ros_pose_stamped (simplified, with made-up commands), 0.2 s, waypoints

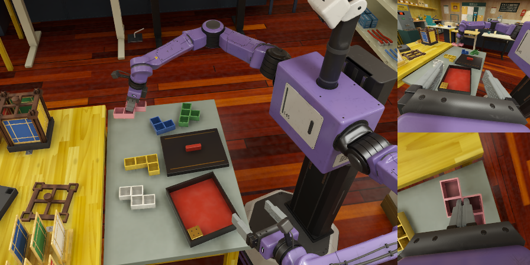R 594 -467 82, 30 -14 -95, -43 -90 0, 4. L 471 262 254, 6 -98 -19, -99 -4 -12, 94. Base. Camera 818 673 1090, -30 -63 -72, -90 43 0
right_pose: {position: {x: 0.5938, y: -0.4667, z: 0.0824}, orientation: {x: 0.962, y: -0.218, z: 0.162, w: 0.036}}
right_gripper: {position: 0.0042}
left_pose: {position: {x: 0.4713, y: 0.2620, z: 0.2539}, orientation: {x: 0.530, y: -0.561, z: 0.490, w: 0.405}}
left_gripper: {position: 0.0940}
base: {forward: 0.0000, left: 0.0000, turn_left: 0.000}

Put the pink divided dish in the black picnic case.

right_pose: {position: {x: 0.5805, y: -0.4072, z: 0.0878}, orientation: {x: 0.968, y: -0.190, z: 0.163, w: 0.032}}
right_gripper: {position: 0.0000}
left_pose: {position: {x: 0.4714, y: 0.2621, z: 0.2538}, orientation: {x: 0.530, y: -0.561, z: 0.490, w: 0.405}}
base: {forward: -0.0001, left: 0.0000, turn_left: 0.000}
